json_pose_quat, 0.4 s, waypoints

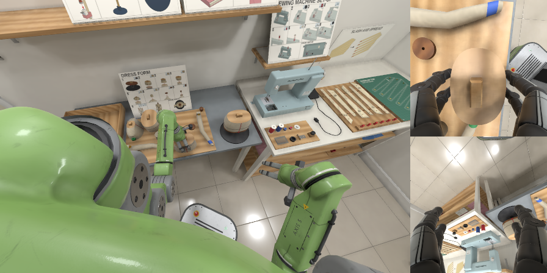R 371 -181 1028, 37 0 -93, 0 100 0, 126, tips 18 -74 147, 18 74 147, -18 74 147, -18 -74 147. L 446 315 821, 14 -17 -97, -78 -62 0, 90, tips 19 53 147, 18 -53 147, -18 -53 147, -18 53 146. Base. Camera 94 28 1595, 48 21 -85, 40 -92 0
{"right": {"position": [0.371, -0.181, 1.028], "rotation": [0.191, 0.000, 0.982, 0.001], "gripper": 0.126, "thumb": [0.018, -0.074, 0.147], "index": [0.018, 0.074, 0.147], "middle": [-0.018, 0.074, 0.147], "ring": [-0.018, -0.074, 0.147]}, "left": {"position": [0.446, 0.315, 0.821], "rotation": [0.048, 0.895, -0.431, 0.102], "gripper": 0.090, "thumb": [0.019, 0.053, 0.147], "index": [0.018, -0.053, 0.147], "middle": [-0.018, -0.053, 0.147], "ring": [-0.018, 0.053, 0.146]}, "base": [0.000, 0.000, 0.000]}

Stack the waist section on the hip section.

{"left": {"gripper": 0.080, "thumb": [0.019, 0.049, 0.147], "index": [0.018, -0.045, 0.147], "middle": [-0.018, -0.049, 0.147], "ring": [-0.018, 0.045, 0.146]}}
